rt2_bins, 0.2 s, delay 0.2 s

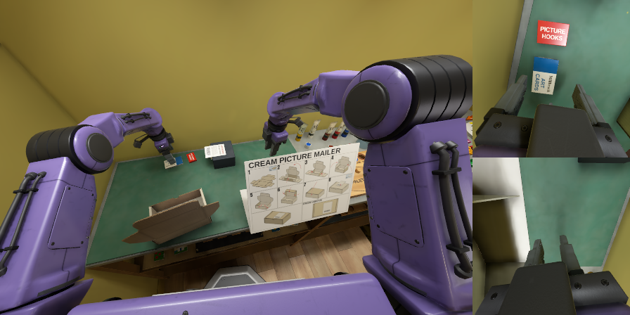R 570 -193 1022, 1 0 -100, 95 31 1, 30. L 655 265 939, 2 -9 -100, -96 -29 0, 81. Base. Head -5 50. Camera 127 -6 1517, 64 -6 -77, -9 -100 0

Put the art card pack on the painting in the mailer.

0 128 128 128 128 128 128 172 128 128 127 128 128 128 34 128 128 128 128 128
